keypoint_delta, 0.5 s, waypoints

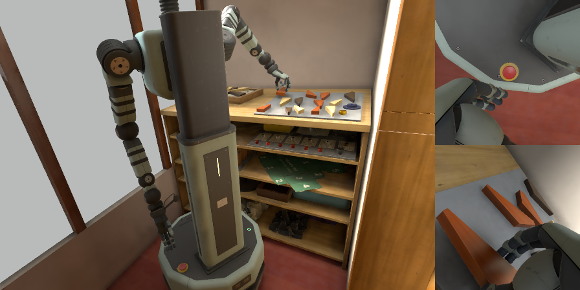R 347 294 1360, 1 100 -1, 89 -1 -45, 34, tips 12 12 104, 20 58 105, 5 61 105, -9 34 53. L -258 725 714, 49 39 -78, 21 -92 -32, 81, tips 13 10 103, 18 -89 104, 3 -90 105, -11 -90 102. Base. Camera 1144, -4 40 91, 99 10 0

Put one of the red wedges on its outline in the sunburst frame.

R440438533509499472491500525t501511498i499492498m500495499r500500496 L499500500501501500501501500 B500500500
